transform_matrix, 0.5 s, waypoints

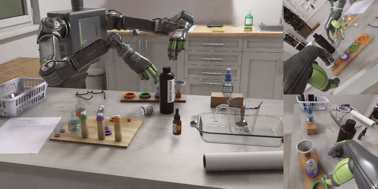R 582 -143 113, 13 45 -88, 97 -26 1, 54, tips 15 12 125, 24 81 125, 7 82 126, -10 40 66, -21 39 59. L 578 59 166, 5 -20 -98, -23 95 -21, 46, tips 15 -16 124, 24 -77 125, 6 -77 125, -10 -41 66, -21 -39 60. Base. Camera 1357 -1278 512, -56 76 -32, 81 58 -3
right matrix: 0.226 0.965 0.130 0.582 0.851 -0.261 0.455 -0.143 0.473 0.008 -0.881 0.113; gripper: 0.054; thumb: 0.015 0.012 0.125; index: 0.024 0.081 0.125; middle: 0.007 0.082 0.126; ring: -0.010 0.040 0.066; little: -0.021 0.039 0.059
left matrix: -0.972 -0.228 0.048 0.578 -0.233 0.951 -0.202 0.059 0.000 -0.208 -0.978 0.166; gripper: 0.046; thumb: 0.015 -0.016 0.124; index: 0.024 -0.077 0.125; middle: 0.006 -0.077 0.125; ring: -0.010 -0.041 0.066; little: -0.021 -0.039 0.060
base: 0.000 0.000 0.000

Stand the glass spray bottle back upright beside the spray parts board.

right matrix: 0.272 0.962 0.039 0.619 0.951 -0.275 0.144 -0.228 0.149 -0.002 -0.989 0.081; index: 0.024 0.082 0.125; little: -0.021 0.039 0.060
left matrix: -0.972 -0.228 0.048 0.579 -0.233 0.951 -0.201 0.059 0.000 -0.207 -0.978 0.166; thumb: 0.015 -0.017 0.124; middle: 0.007 -0.078 0.125; little: -0.021 -0.038 0.060
